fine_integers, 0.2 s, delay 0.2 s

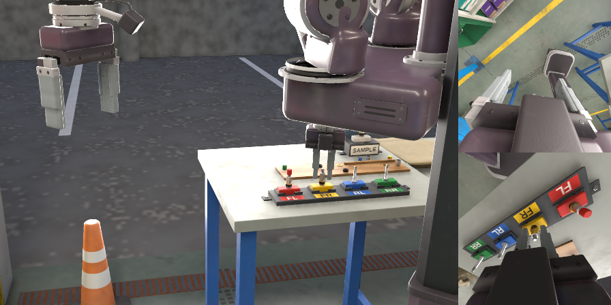R 223 -256 59, 1 -1 -100, 92 39 0, 24. L 324 433 357, 0 0 -100, 0 -100 0, 94. Base. Camera -262 970 562, 50 -80 -33, -85 -53 1
22274,-25642,5900,17340,26085,-37,2431,32357,43260,35671,31414,3,-29,9400,0,0,0

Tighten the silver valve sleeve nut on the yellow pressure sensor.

22279,-25659,5905,17344,26092,-50,31,32375,43251,35673,31417,3,-12,9400,-8,5,1
